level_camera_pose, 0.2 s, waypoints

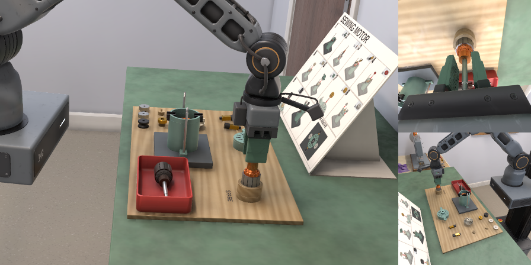R 148 505 1126, 0 100 0, 7 0 -100, 24. Base. Camera 1409, 3 39 92, 100 -8 0
R537626532500600500507500400024 B500500500

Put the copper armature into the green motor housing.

R537626532500600500507500400000
